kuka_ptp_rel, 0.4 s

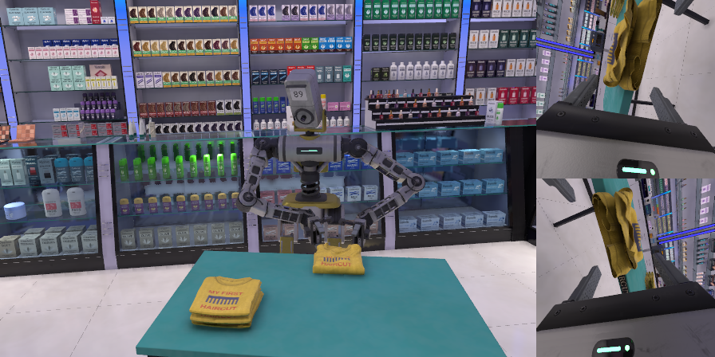R joints 49 13 -112 102 -40 -82 19, 407 64 23, 93 33 -16, 18 -1 98, 92. L joints 14 61 -73 117 -67 -49 28, 409 193 17, 95 -26 -17, -18 0 -98, 92. Torso joints 406. Base. Camera 1967 94 679, -96 -15 -24, -15 99 -3

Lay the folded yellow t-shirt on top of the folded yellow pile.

R: PTP_REL {A1 -1.51, A2 -2.26, A3 -1.34, A4 -6.97, A5 -5.62, A6 -1.02, A7 2.46}
L: PTP_REL {A1 -0.29, A2 -3.12, A3 0.08, A4 -6.01, A5 -9.45, A6 -1.49, A7 6.10}
